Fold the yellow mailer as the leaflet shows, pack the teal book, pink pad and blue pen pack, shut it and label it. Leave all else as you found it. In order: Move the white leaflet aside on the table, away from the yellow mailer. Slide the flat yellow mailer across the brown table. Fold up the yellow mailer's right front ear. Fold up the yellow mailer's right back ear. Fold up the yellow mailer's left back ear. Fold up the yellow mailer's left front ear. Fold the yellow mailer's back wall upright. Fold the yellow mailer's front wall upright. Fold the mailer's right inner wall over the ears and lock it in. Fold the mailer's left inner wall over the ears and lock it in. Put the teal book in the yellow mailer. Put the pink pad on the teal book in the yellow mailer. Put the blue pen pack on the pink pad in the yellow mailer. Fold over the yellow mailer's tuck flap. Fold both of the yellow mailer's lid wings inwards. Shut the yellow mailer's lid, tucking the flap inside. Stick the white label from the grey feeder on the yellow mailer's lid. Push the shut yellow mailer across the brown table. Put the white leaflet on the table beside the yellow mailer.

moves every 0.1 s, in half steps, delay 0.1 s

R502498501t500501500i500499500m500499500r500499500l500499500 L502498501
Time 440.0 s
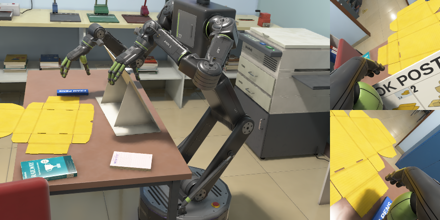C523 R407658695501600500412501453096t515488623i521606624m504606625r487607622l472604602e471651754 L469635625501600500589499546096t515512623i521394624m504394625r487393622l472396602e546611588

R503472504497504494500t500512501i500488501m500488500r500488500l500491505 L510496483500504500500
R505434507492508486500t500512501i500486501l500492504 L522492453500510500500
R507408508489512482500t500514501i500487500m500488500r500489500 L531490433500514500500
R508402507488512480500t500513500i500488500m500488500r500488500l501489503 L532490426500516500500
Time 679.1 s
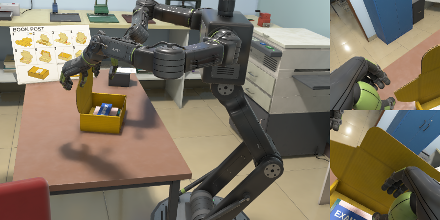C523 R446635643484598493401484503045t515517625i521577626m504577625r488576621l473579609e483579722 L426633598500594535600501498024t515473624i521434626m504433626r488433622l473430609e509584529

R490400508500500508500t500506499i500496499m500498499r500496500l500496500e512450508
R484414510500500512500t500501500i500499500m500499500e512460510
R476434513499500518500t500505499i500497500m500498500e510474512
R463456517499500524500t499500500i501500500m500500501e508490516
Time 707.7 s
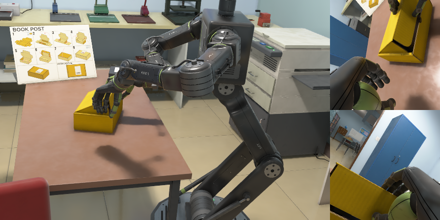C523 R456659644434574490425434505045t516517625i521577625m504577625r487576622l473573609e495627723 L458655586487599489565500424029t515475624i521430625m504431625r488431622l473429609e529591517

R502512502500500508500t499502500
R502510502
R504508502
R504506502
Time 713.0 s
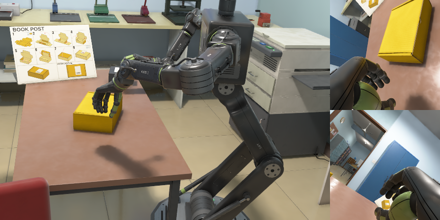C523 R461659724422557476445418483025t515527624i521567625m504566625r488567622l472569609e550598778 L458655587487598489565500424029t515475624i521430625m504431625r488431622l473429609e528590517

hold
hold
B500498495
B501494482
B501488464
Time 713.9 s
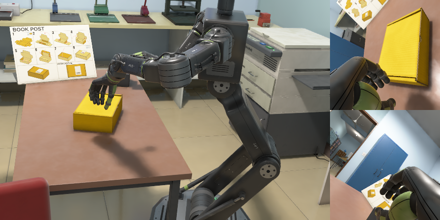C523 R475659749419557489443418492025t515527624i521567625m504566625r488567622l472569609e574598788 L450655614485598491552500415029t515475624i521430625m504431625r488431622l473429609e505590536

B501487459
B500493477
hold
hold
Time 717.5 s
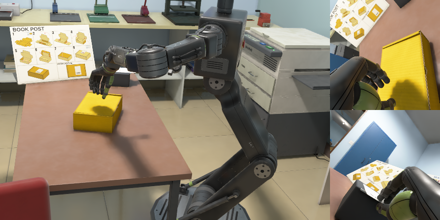C523 R471670762418557497443418498001t515537625i521552626m504553625r487550622l472550609e573610789 L447655631484598492543500410029t515475624i521430625m504431625r488431622l473429609e496590545

Rt502520492i498486494m501495498
Rt502519493
hold
Rm500495498r501495498
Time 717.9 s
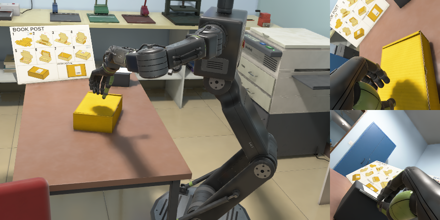C523 R471669762418556497444417498000t515540624i521552626m504553625r488550622l472549609e573610789 L447655631484598492543500410029t515475624i521430625m504431625r488431622l473429609e496590545

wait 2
R500496500
R498488500
R498482499
R498476499
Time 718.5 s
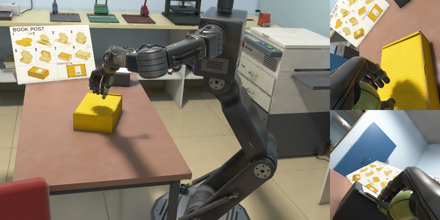C523 R471668762418557497443418498000t515540624i520551626m504552624r488550622l472549609e573610789 L447655631484598492543500410029t515475624i521430625m504431625r488431622l473429609e496590545

R496472499
R496470499
R494468499
R494464499
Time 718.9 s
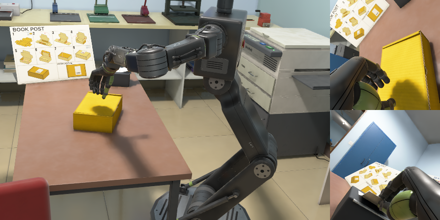C523 R469663762418557497443418498000t515541624i520551626m504552625r488546620l472549609e574607790 L446655631484598492543500410029t515475624i521430625m504431625r488431622l473429609e496590545

R496462499
R495460497
R496458499
R496456499t502516493m500494497r499501500
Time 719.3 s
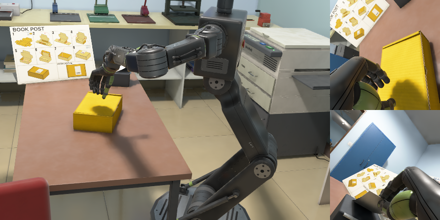C523 R468656762418557497443418498000t515542623i520551626m504553625r489546620l472549609e576604791 L447655631484598492543500410029t515475624i521430625m504431625r488431622l473429609e496590545

R498456499
R496456499
R496458499
R498460499
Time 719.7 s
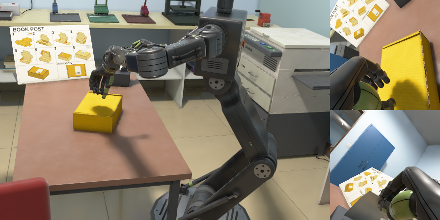C523 R467647762418557497443418498000t515542623i520551626m504552625r488547620l472549609e579600791 L447655631484598492543500410029t515475624i521430625m504431625r488431622l473429609e496590545

R500474498
hold
R502498500
hold
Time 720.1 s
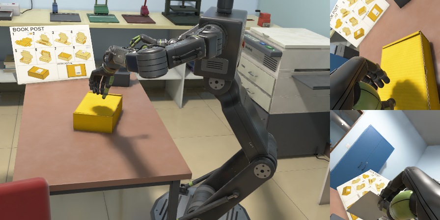C523 R466642762418557497443418498000t515542623i520551626m503552625r488547620l472549609e580598791 L447655631484598492543500410029t515475624i521430625m504431625r488431622l473429609e496590545

hold
hold
R494500456501502504500 L495502497501502498500t500498500i500501500r500502500l500502500
R487502411501502506500e450532496 L486504495503502495500t501494499i500503500m500502500r500504500l500504500
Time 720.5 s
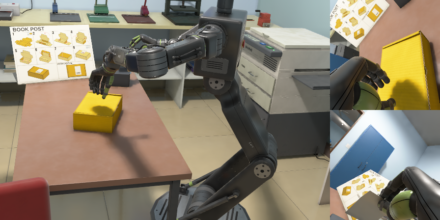C523 R466642762418557497443418498000t515542623i520551626m503552625r488547620l472549609e580598791 L447655631484598492543500410029t515475624i521430625m504431625r488431622l473429609e496590545

R482502391499502506500e434542491 L482508492505504495500t500499500i500502500m500501500
R482500391500504508500 L482508492505504495500t500497500m500501500r500504500l500504500
R484504393500504508500 L484506492505504495500i500504500m500504500
R485502395502502508500 L486504493505502495500t500497500m500505500r500504500l499504500
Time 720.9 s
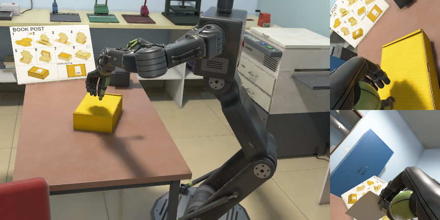C523 R462642741415553499447415499000t515542623i520551626m503552625r488547620l472549609e568607790 L443657630488599495541501409025t515472624i521433625m504432625r488435622l473433609e495591546

R485502395501502506500e421560461 L486504493505502495500t500497500i500504500m500505500
R485502395499502506500t502515494m501493496e421560453 L485506495505504495500t500497500i500504500m500505500r500504500l500504500
R483502395500502508500e422562443 L482506494505504497500t500497500i500504500m500505500
R483504395500502508500e426564431 L482506494505504497500t500497500i500505500m500505500r500504500l500504500
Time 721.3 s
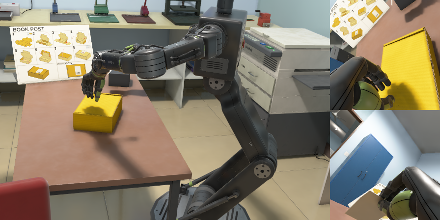C523 R459643719413549501451413500000t515542623i520551626m504552625r488547620l472549609e552620782 L440658629492600499539502408015t515468624i521437625m504438625r488439622l472437609e494591547

R485504395499504506500e430560424 L484506494505504495500t500497500i500505500
R485504395499504506500e435556417 L484506494505502495500t500497500i500505500m500505500r500505500l500506500
R483502397500502508500e442550413 L485504495503502495500t500502500i500505500m500505500r500505500l500506500
R485504395500502508500e447546408 L487506497503504495500i500505500m500505500r500505500l500505500
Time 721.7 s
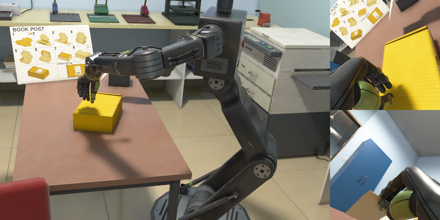C523 R454644696411545503455410501000t515542623i520551626m504552624r488547620l472549609e537633766 L435660627496600503537505407006t515465624i521444625m504444625r488443622l472442610e493593548

R485502397500502508500e452538403 L493502498t499500500i500502500m500500499r500504500
R485502397499502506500e458530401 Lt500494499i500502499m500500499
R485502397499502506500e463526398 L502496501t500496500i500502500m500502500
R485504397499502506500e468520393 Lt500496501
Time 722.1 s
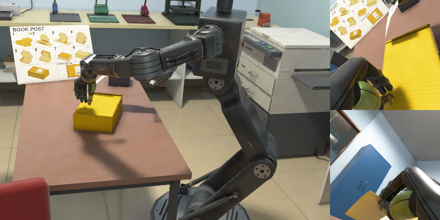C523 R450645673408539505461408502000t515542623i520551626m504552624r488547620l472549609e527642745 L433661626498600505535505407002t515465624i521448625m504447625r488449622l472447610e492594549

R484504399500502508500e474512393 Lt500497501
R485502405500502508500e487514396 Lt500496500
R494500440501502504500e500512432 Li500502499m500501500
Lt500493497i499504498m500502499
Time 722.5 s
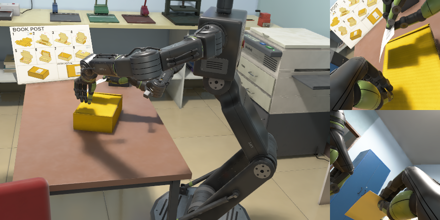C523 R446646651406534507466406503000t515542623i520551626m504552624r488547620l472549609e521646722 L433661626498600505535505407000t515461625i521449626m504450625r488449622l472447610e492594549

Lt501490496i499507498m500503499
R501498506 Lt501493497i499505498m500502499
Lt501498499i500503499m501500500
hold
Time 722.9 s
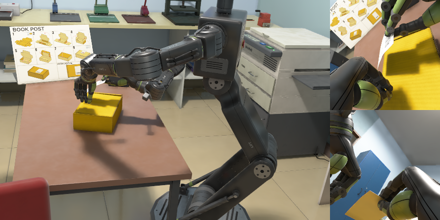C523 R446646649406534507466406502000t515542623i520551626m504552624r488547620l472549609e522646719 L433661627498600505535505407000t515458624i521450626m504451625r488449622l472447610e492594549

R502498501 Lt501496499
L504498499
Lt501496499m499500500
Li500499500
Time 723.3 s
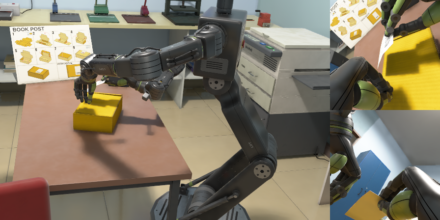C523 R446646649406534507466406502000t515542623i520551626m504552624r488547620l472549609e522646719 L433661626498600505535505407000t514461624i521452625m505451625r488449622l472447610e492594549

hold
hold
R509516502 L504498507
R516532500500498500500 L505498513
R519538502500498498500 L507498519500498500500
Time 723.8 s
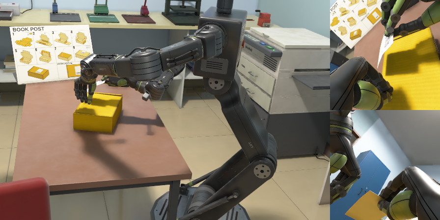C523 R447647649406534507466406502000t515542623i520551626m504552624r488547620l472549609e522647719 L434661627498600505535505407000t514461624i521452625m504451625r488449622l472447610e492594549

R517536502499498496500 L506498523
R516532500499500494500 L504498532i501499500
R515528501500500490500 L503500538t501497499
R515524501499500488500t502514495m501493496 L503502547
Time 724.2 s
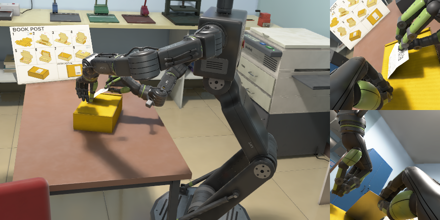C523 R450655649407537506463407503000t515542623i520551626m504552624r488547620l472549609e526650719 L434661631498600505536505407000t514461624i521452625m504451625r488449622l472447610e490594551

R515522501499500486500 L504504550i500498500e474500529
R515520501498500484500 L504504552e473496531
R515518501498500484500 L504504550
R510510500 L504508542
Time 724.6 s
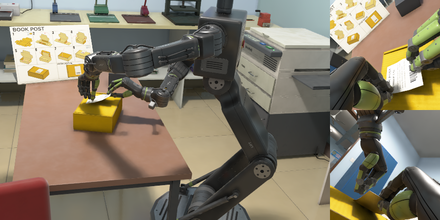C523 R453661648412546506454411503000t515541624i520551626m505552624r488547620l472549609e528651719 L435663642498600505536505407000t514461624i521452625m504451625r488449622l472447610e484594557

L506512532
L505518519
L505520511
R502498501 L506524507
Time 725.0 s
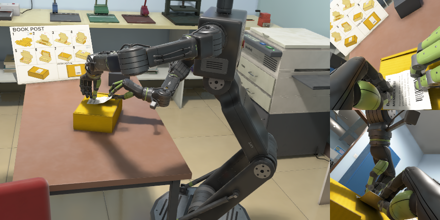C523 R454663648413550506450413504000t515541624i520551626m505552624r488547620l472549609e529652719 L435666649498600505536505407000t514461624i521452625m504451625r488449622l472447610e481595562

L506522507
L505514503t500496499
Lt501492497i500500499m500501499
Lt502489496i500502499m501502499
